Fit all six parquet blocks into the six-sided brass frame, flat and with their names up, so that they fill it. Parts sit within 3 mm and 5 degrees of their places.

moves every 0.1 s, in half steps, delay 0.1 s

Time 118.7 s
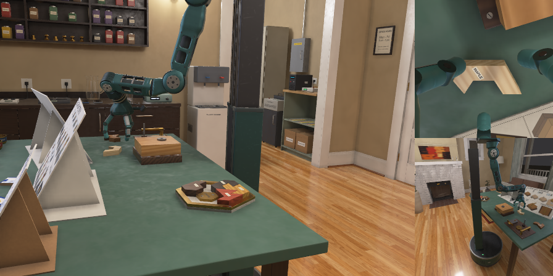C512 R410578627500600500455500411076t500470652i539523653m445532653e467518607

Ri490494500m514492500
Ri491495499m513493499
hold
Rm505497499
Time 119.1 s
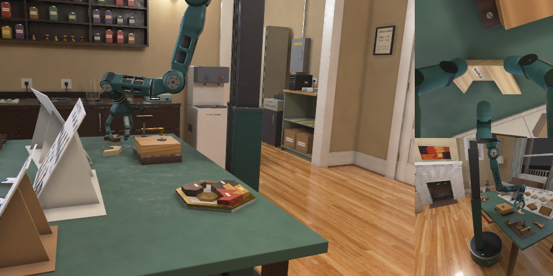C512 R410578627500600500455500411054t500471652i528516653m462522653e467518607

hold
hold
R490512500
R483528500
R482542499
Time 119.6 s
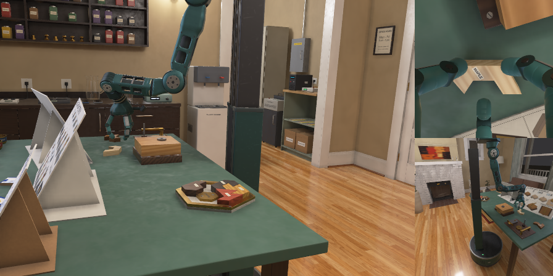C512 R409579627500600500455500411050t500471653i526515652m465520653e467518607

R486548498
R489544498
R494536499
R500524500
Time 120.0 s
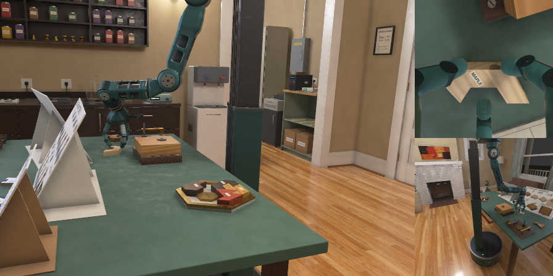C512 R406588627501600500455500411050t500471652i526515652m465520653e462516607

R503516500
R500508500
hold
R500500500
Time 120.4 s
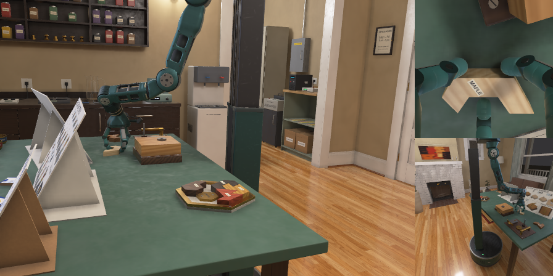C512 R406592627500600500455500411050t500471652i526515652m465520653e461516607

hold
Rt500505501i497498501m505497500
hold
Rt500506500i497498501m505497500
Rt500506499i496498500m505497500
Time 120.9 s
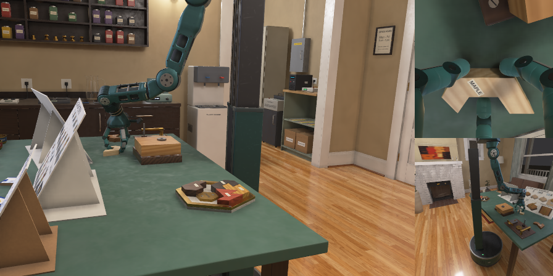C512 R406592627500600500455500411044t500475653i524514653m468518653e461516607

Ri495497500m505497500
Ri495497499
Rt500502499m505497499
Rt500503499m506497499
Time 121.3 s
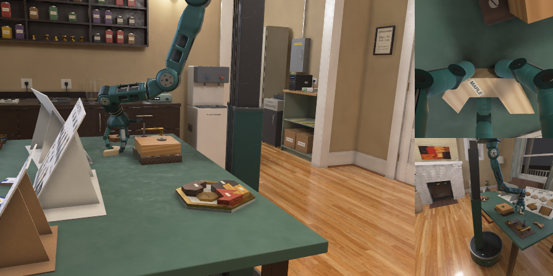C512 R406592627500600500455500411034t500479653i519511653m472516653e461516607

Rt500504499i496498499m506496499
Rt500504499i495497498m507496498
Rt500505499i494497498m508496497
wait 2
R500486500
R500472500
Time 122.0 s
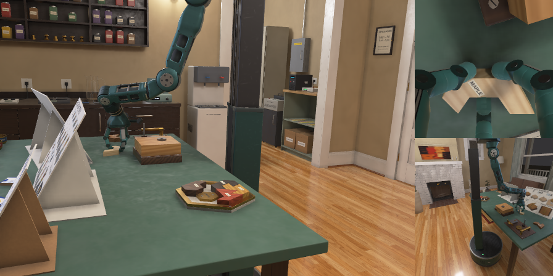C512 R406591627500600500455500411030t500481653i516509652m472516653e461516607

R499454498
R501444492500498500500
R505448469498488501500
R511462440498478501500
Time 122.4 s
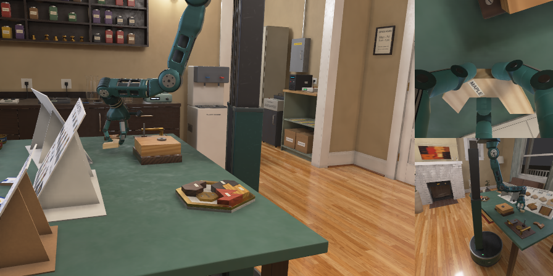C512 R406582626500600500456500410030t500482653i516509652m472516653e463517607

R521480413496468501500
R527492398496464501500
R534500394494462502500
R537498391494462505500
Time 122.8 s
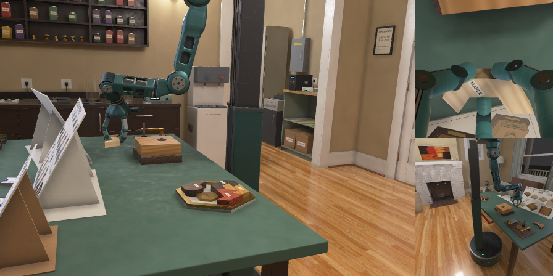C512 R411578605499600497481497402030t500482653i516509652m472516653e473519603

R541498393492464506500
R542496395490466507500
R540498396488470507500
R539496394484474509500
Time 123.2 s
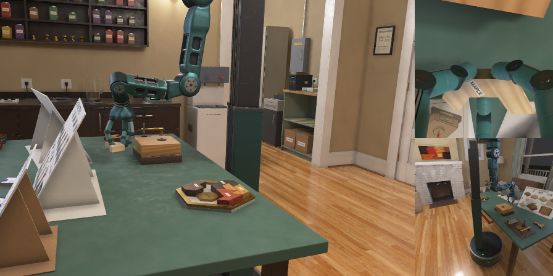C512 R418578586496600493503493400030t500482653i516509652m472516653e480520602

R539498394483482510500
R538498393481488509500
R536498394480494507500
R534496394479498508500
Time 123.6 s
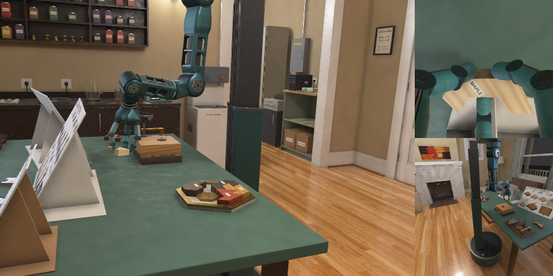C512 R426577564491598481516483403030t500482653i516509652m472516653e484520602

R535498392478506507500
R535498392475512503500
R535498392476518501500
R537498391478524497500
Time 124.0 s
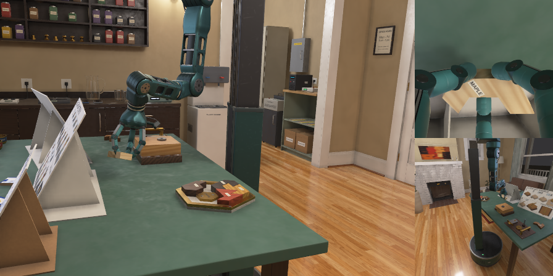C512 R435577539485593466511467406030t500482653i516509652m472516653e482520597

R540498392478530494500
R542498395480536490500
R546498397484544485500
R548496400489550481500
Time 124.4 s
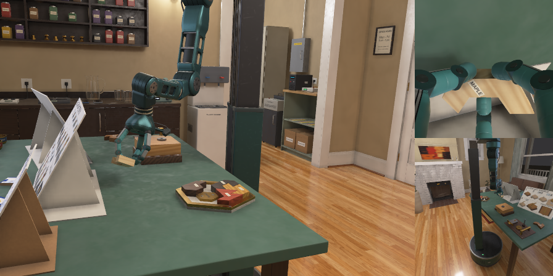C512 R442576520481589459490457410030t500482653i516509652m472516653e480518590

R550496409493554478500
R549496422498556477500
R548494437504556475500
R548492447508554474500
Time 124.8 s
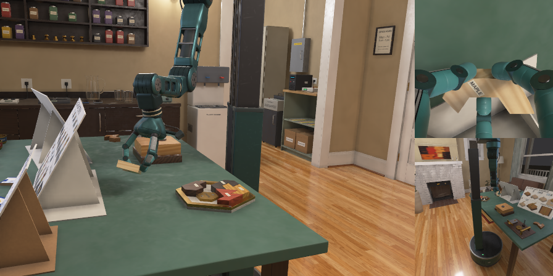C512 R453576503479591464452458423030t500482653i516509652m472516653e477514575

R546488459511554475500
R546486464514552475500
R546486471518552477500
R546484474518552477500
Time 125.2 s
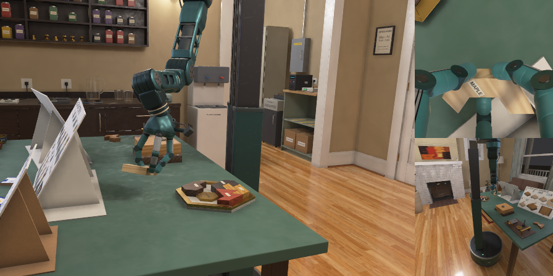C512 R463574495485597479420475445030t500482653i516509652m472516653e476507562

R546486479517554480500
R547488480517556483500
R550492481517556485500
R552496479513556488500
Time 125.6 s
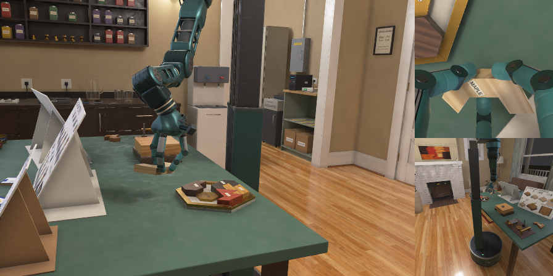C512 R473571491493600497403492477030t500482653i516509652m472516653e475501553

R553506481510558493500
R555512480508560497500
R558518477503560500500
R561522475498558501500
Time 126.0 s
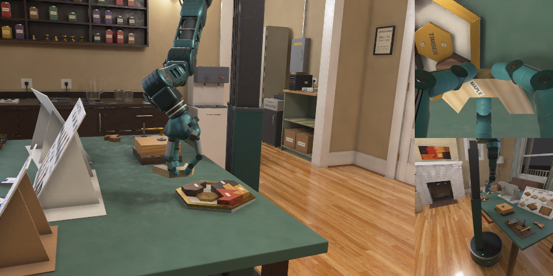C512 R484573487498600506402497518030t500482653i516509652m472516653e478499550

R559524476496554501500
R555520477493548500500
R544518483490540500500
R535518487490530500500
